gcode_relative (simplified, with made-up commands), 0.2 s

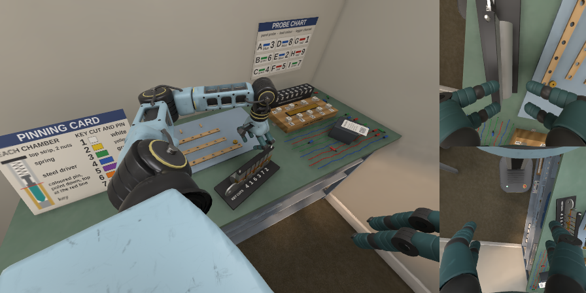R 282 -42 406, 0 0 -100, 0 100 0, 112, tips 19 -66 131, 19 66 131, -19 66 131, -19 -66 131. L 427 375 164, 0 0 -100, -17 99 0, 34, tips 19 25 110, 19 -25 110, -19 -26 110, -19 25 109. Base. Head 59 47. Camera 94 70 618, 35 58 -73, 86 -51 0

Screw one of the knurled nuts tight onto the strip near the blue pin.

T2 G91 G1 X0.0 Y0.0 Z0.0 A0.0 B0.0 C0.0 S33.9
